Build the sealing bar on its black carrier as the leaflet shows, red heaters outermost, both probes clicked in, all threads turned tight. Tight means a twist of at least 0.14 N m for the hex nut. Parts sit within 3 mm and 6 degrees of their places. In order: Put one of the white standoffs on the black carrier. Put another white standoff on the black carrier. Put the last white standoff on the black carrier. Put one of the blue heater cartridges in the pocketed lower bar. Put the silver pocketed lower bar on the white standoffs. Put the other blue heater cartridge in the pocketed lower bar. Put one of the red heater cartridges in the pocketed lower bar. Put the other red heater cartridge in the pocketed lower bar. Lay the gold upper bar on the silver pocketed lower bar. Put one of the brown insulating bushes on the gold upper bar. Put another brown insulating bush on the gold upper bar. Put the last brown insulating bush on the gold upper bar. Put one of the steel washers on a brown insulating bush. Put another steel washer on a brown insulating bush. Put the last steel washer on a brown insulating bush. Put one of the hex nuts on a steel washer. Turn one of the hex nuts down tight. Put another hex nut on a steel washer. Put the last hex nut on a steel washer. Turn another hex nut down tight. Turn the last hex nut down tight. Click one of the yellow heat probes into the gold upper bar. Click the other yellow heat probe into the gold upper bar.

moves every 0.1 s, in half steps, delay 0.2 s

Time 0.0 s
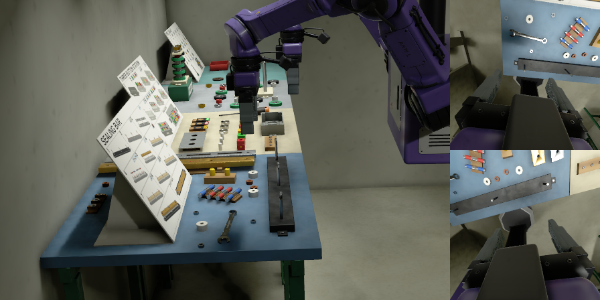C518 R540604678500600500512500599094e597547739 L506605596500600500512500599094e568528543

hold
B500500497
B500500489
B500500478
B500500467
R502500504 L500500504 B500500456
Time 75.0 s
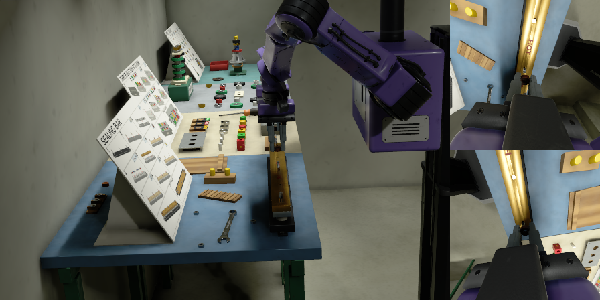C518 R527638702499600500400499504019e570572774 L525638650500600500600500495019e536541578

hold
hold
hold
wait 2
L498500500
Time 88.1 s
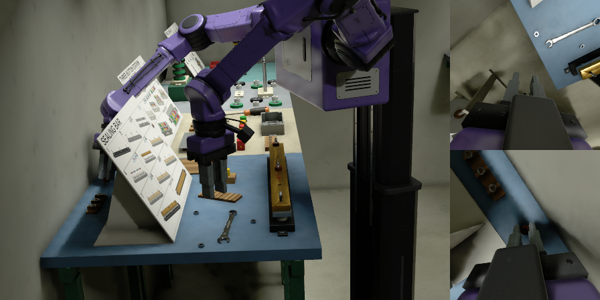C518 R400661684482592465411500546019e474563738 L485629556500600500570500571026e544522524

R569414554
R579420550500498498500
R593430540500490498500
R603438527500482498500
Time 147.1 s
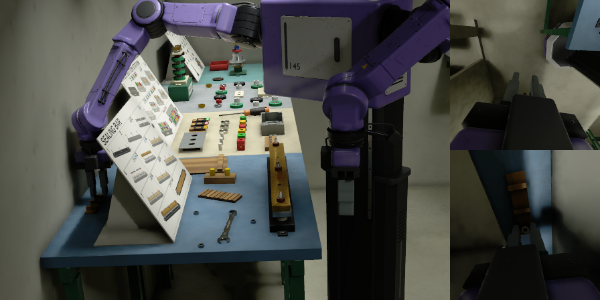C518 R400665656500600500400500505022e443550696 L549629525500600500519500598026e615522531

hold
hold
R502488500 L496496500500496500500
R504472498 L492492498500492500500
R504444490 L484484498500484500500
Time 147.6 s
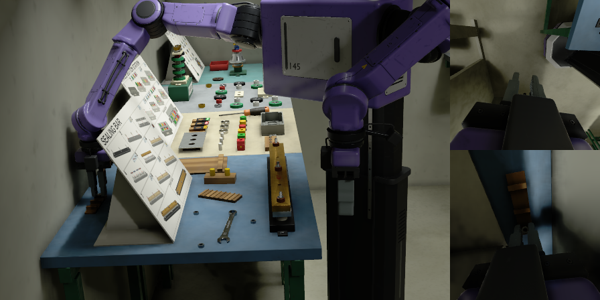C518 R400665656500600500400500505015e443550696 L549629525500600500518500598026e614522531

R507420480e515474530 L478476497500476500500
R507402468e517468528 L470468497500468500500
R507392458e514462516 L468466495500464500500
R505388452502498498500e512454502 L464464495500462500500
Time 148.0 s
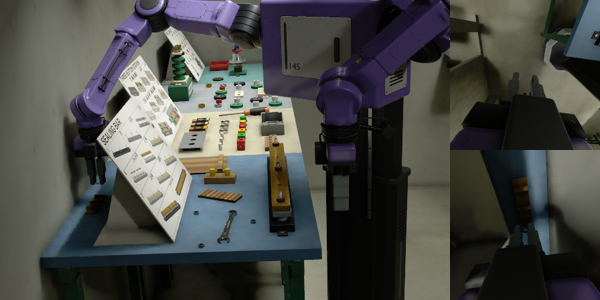C518 R401654653500600500400500505015e445547701 L545625524500600500507500600026e612520531

R505388450502494498500 L464464495500462500500
R503388448500490498500 L464464493500462500500
R503388448500486500500 L464464493500462500500
R505388446500484500500e509454478 L464462495500462500500
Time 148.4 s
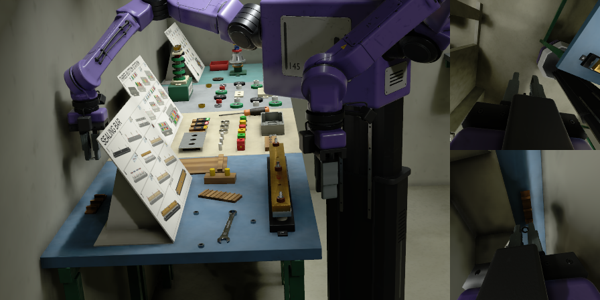C518 R402630643500600500400500502015e448536702 L538618523500600500478500598026e605514535

R511390446500484500500e509456476 L464464495500462500500
R523396443500484498500e511456476 L468466495500464500500
R536402441500484498500e513454474 L472472497500468500500
R556416441500484500500e515456478 L480480497500478502500
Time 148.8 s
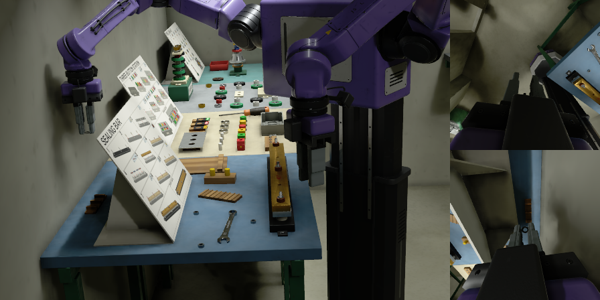C518 R404609632500600500400500491015e450527698 L531611522501600500455500589026e599510539

R575428442500484500500e518458482 L488486496500486502500
R595450448500484500500e520462487
R607468453500484498500e520468491 L498498500500498500500
R613490463500484498500e518474496 L500500500
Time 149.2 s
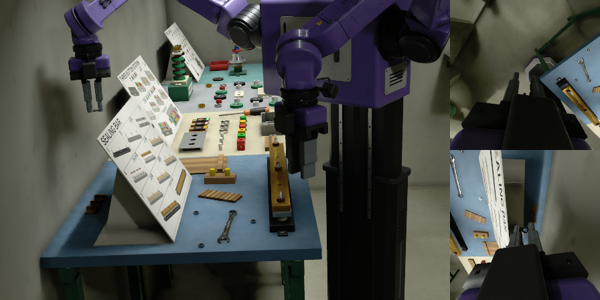C518 R417595621499600500402499480015e454519694 L528608522500600500445500583026e597508540

R615506471500484498500e514480498
R618522481500484498500e510484498
R618528485500484498500e508486494
R614532491500486498500e508488490
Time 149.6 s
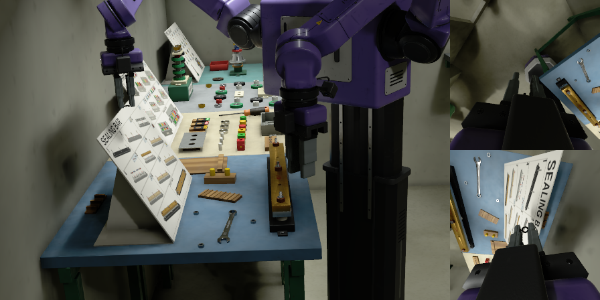C518 R436594616499600500404499471015e456515694 L528608522500600500445500583026e597509540

R608532493500486498500e506488486
R598532497500488498500e506488484
R588530500498488498500e504488482
R568524500498492498500e502492484
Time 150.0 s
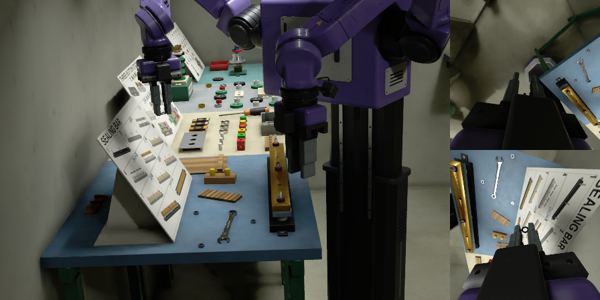C518 R457600614499600501407500462015e458512692 L528608522500600500445500583026e597509540

R546514501498494498500e502494490
R524508501e500500494
Re498502498
R502502500
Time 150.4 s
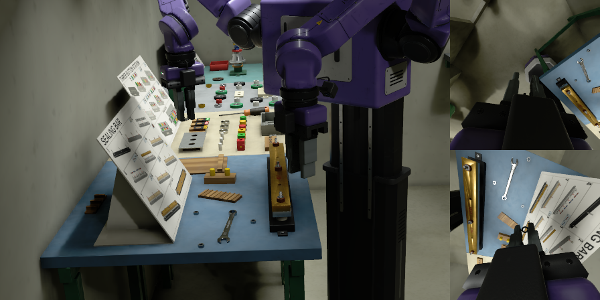C518 R469604614500600500409500457015e459510688 L528608522500600500445500583026e597508540

hold
hold
B500500498
B500500490
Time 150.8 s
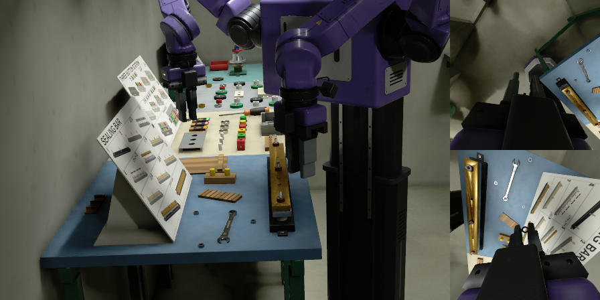C518 R470604614500600500410500457015e459510688 L528608522500600500445500583026e597508540

B500500479
L498498502 B500500467
R498500504 L496498504 B500500457
B500500448
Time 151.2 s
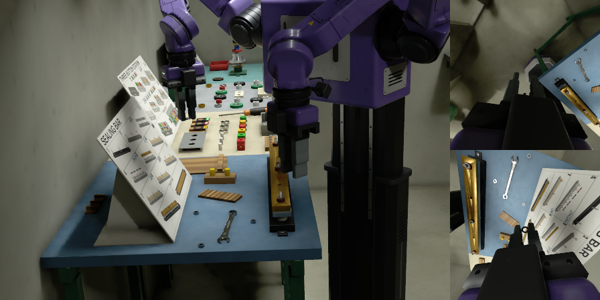C518 R469604618500600500408500461015e460510691 L523608523500600500448500586026e594508539

L498500502 B500500440
R500500502 B500500433
B500500427
B500500424
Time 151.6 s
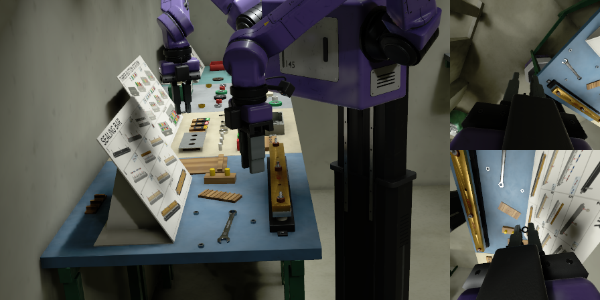C518 R465604636500600500403500477015e468510708 L503608533500600500463500593026e577508537

L498500502 B500500422
B500500421
B500500421
L502498500 B500500424
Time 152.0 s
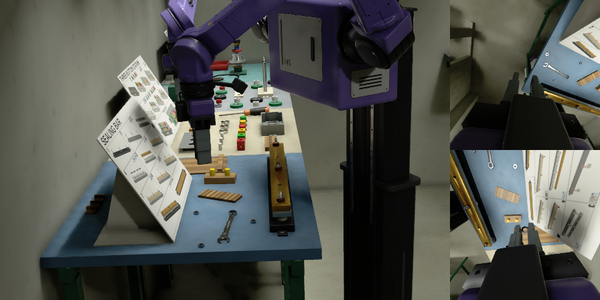C518 R466604663500600500400500503015e490510734 L475608554500600500488500599026e545508539

B500500429
R502500500502500500500 B500500435
B500500442
R500500498 B500500450
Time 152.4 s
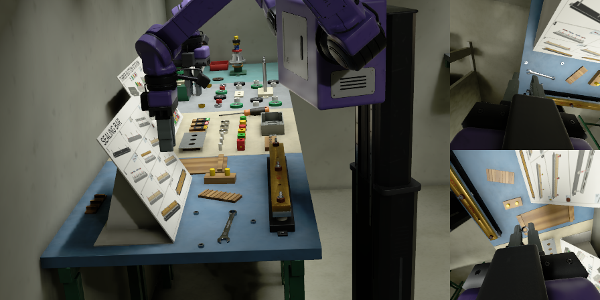C518 R471604683500600499402500522015e506510746 L459608574500600500508500600026e527508545

B500500459
L500500498 B500500470
R500498498 B500500481
L502500496 B499500491
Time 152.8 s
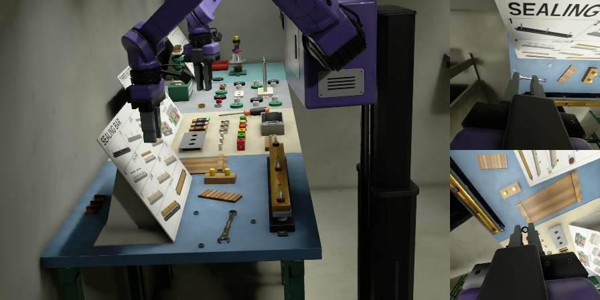C518 R477604697500600500407500536015e521510755 L450608591500600500522500598026e512508553

R500498496 B493500497
L502500496 B480500498
B465500495
B453500492
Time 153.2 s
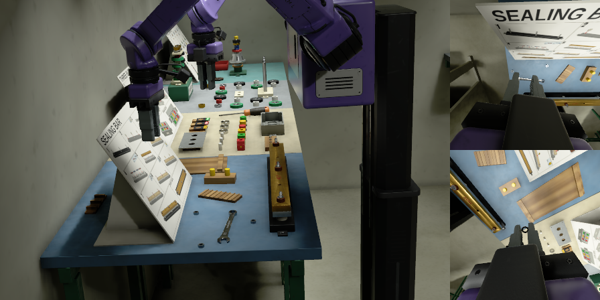C518 R481604699501600500408501538015e529510756 L451608594501600500525500597026e513508555

B446500491
B443500490
B445501490
B452500491
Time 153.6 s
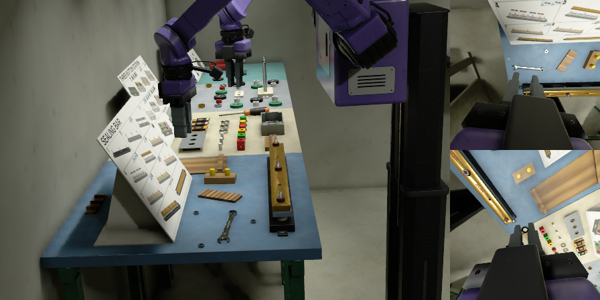C518 R503604701500600500408500540015e547510757 L471607596500600500527500596026e527508556

B463500495
B477500497
hold
hold
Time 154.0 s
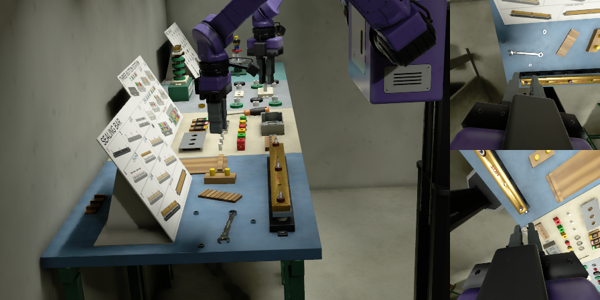C518 R524604703500600500409500542015e571510758 L490607599500600500529500596026e546508557

hold
hold
R504498500
hold
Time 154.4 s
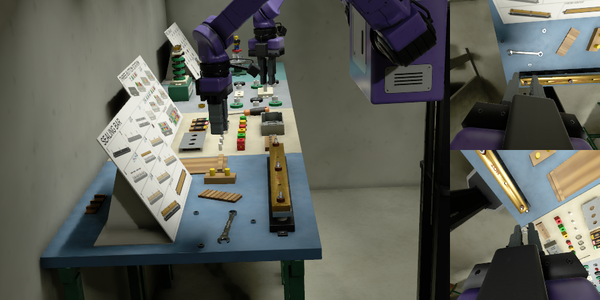C518 R523604703501600500409500542015e573510758 L489608599500600500529500596026e547508557

hold
hold
hold
hold
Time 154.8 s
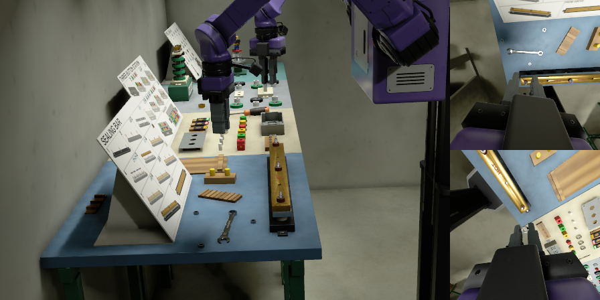C518 R524604703500600500409500542015e573510758 L490608599500600500529500596026e548508557

hold
hold
R500504500 L500504500
R500516500e500516500 L500516500e500516500
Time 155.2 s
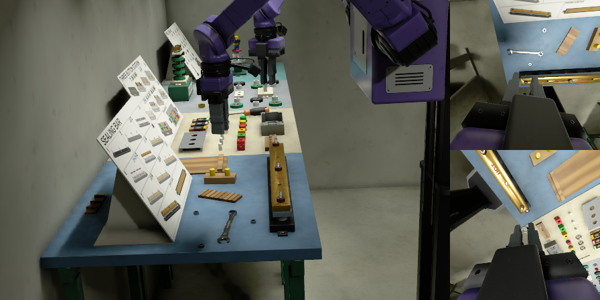C518 R524604703500600500409500542015e573510758 L489608599500600500529500596026e547508557

R498532500e500534500 L498534500e500534500
R500548500e500546500 L500548500e500546500
R500558500e494548498 L500556500e496550502
R502556500e496548498 L500554500e496548502
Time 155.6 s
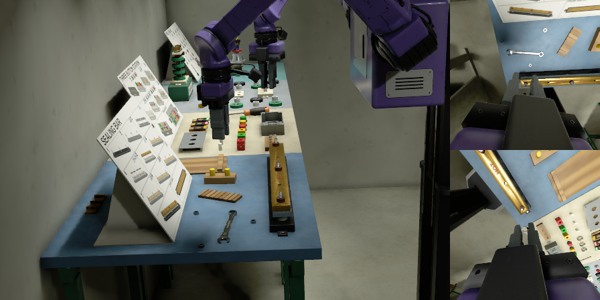C518 R524608703500600500409500542015e573512758 L489612599500600500529500596026e547511557

R500548500e500548500 L500548500e500548500
R500546500e502548500 L500546500e500548500
R500548500e500548500 L502548500e500548500
R500546500e500548500 L502548500e500548500
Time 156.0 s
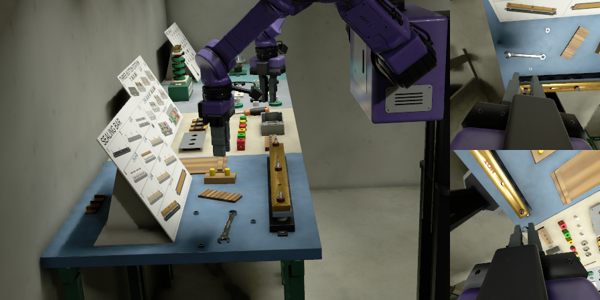C518 R524620703500600500409500542015e572524757 L489623599500600500529500596026e547523558

R500546500e500548500 L500548500e500548500
R500546500e502548500 L500546500e500548500
R500544500e502548500 L500544500e502546500
R500536500e506546502 L500536500e506544498
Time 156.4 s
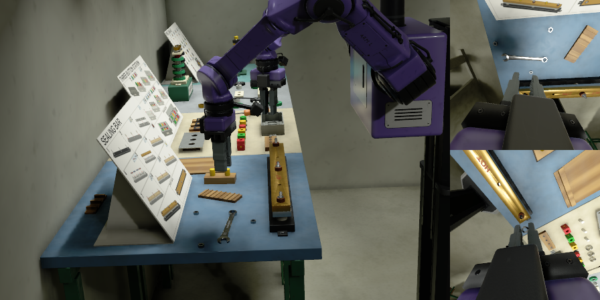C518 R524629703500600500409500542015e572533757 L489633599500600500529500596026e547532558

R500522500e506532502 L500522500e504530498
hold
hold
hold
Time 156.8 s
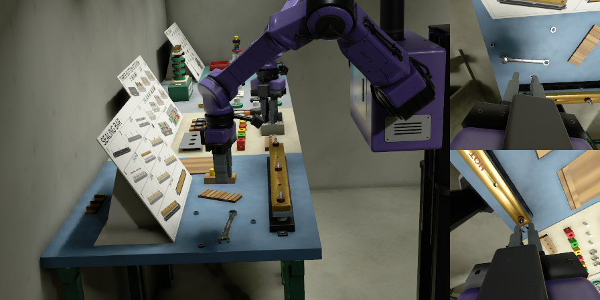C518 R523634703500600500409500542015e573539758 L489638599500600500529500596026e547538557

hold
hold
R510508502 L494506506500498500500
R518516502 L486512516500496500500
R524522503 L471522535500492500500
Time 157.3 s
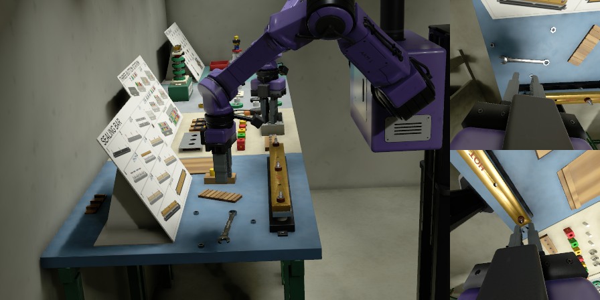C518 R524634703500600500409500542015e573540758 L489638599500600500529500596026e547538558

R522522503 L457534549500488500500
R514514504 L444544563500484500500
R506506502 L438552570500484500500
L438556572500482502500
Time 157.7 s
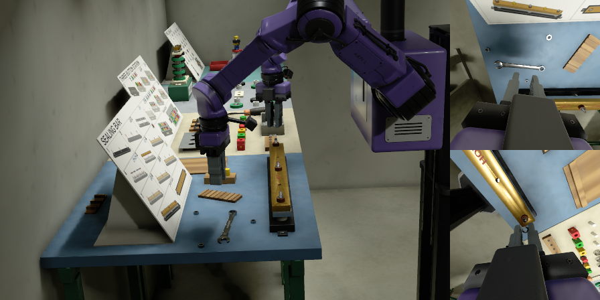C518 R527637703500600500409500542015e574540759 L484641604500600500524500597026e542541564

L442562566500482502500
L459570547e457564549
L477574529
L490562510502498502500
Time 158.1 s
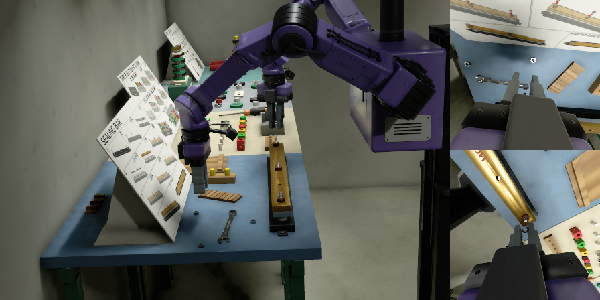C518 R528638703500600500409500542015e574540759 L473652617501600499513501599026e531551578

L496542502
L500520500
L500508500
L500502500
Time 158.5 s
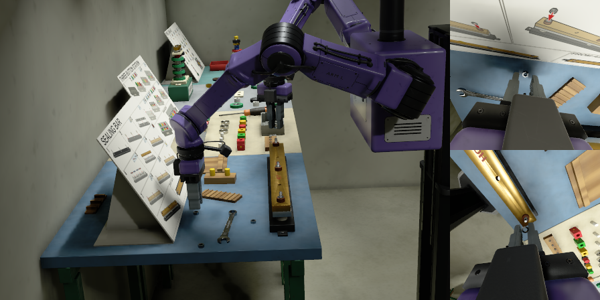C518 R528638703500600500409500542015e574540759 L469664621501600500510500599026e526560583

hold
hold
R498508498 L500506500500502500500
R498520498 L498514500
R496532500 L498520500500502500500
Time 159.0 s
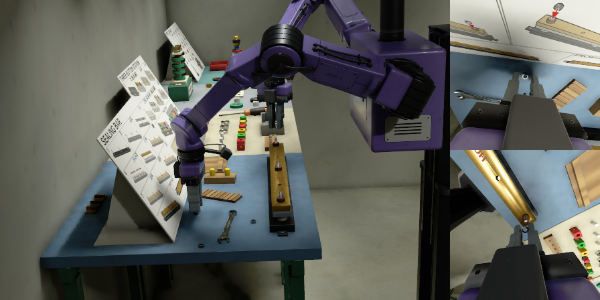C518 R528638703500600500409500542015e574540759 L469665621500600500510500599026e525560583

R496538500e476514501 L498518500500502500500
R498532500498500500500e480514503 L500512500
R500524498e486510500
R500518500e488504498
